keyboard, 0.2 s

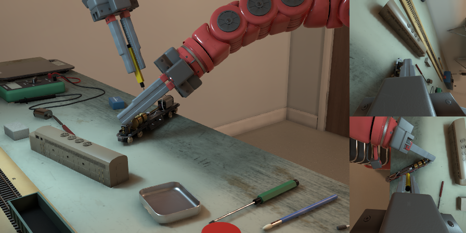R -79 171 808, 31 93 -19, -83 16 -54, 10. L -91 240 712, -77 57 -27, -61 -78 11, 0. Camera 1140, -1 32 95, 100 3 0

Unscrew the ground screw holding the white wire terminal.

R> d2 r1 s1 i1 j2 x9
